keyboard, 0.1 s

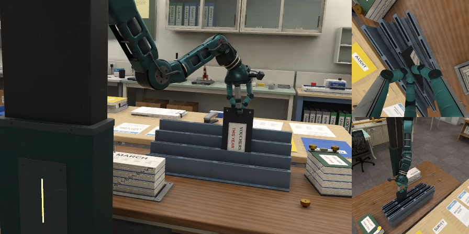R 238 206 1262, 16 99 5, -95 16 -26, 0, tips 0 -6 152, 9 5 153, -6 3 152. Base. Camera 461, 1 19 98, 100 -4 0

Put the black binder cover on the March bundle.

> a5 r19 k1 z26
